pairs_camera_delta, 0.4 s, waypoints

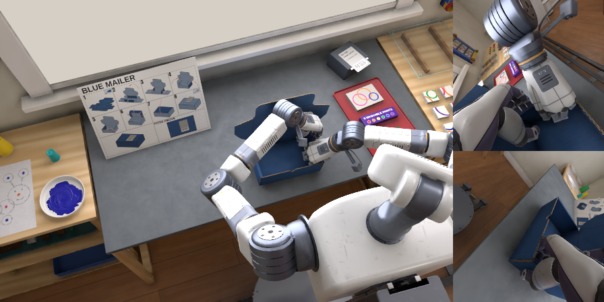R 336 35 1464, 10 21 97, -95 30 3, 3, tips 16 35 124, 24 54 123, 3 54 121, -13 59 120, -27 63 109. L 292 -47 1420, -2 44 90, -96 25 -15, 37, tips 15 -21 124, 21 -73 125, 4 -73 126, -12 -73 121, -27 -76 109. Base. Camera 1349, 0 -46 -89

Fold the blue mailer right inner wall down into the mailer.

R: position x=+0 y=+0 z=+1 rotation rx=+0.4 ry=-0.2 rz=+0.0 grip=-3 thumb thumb_x=+4 thumb_y=+37 thumb_z=-19 index index_x=-4 index_y=-13 index_z=-6 middle middle_x=+2 middle_y=-10 middle_z=-5 ring ring_x=+0 ring_y=+0 ring_z=+0 little little_x=+0 little_y=+1 little_z=+0 | L: position x=+3 y=+6 z=+13 rotation rx=+0.0 ry=+0.9 rz=+1.8 grip=-1 thumb thumb_x=+0 thumb_y=+1 thumb_z=+0 index index_x=+0 index_y=-1 index_z=+0 middle middle_x=+0 middle_y=+0 middle_z=+0 ring ring_x=+0 ring_y=+0 ring_z=+0 little little_x=+0 little_y=+0 little_z=+0 | base forward=+0 left=+0 turn_left=+0.0
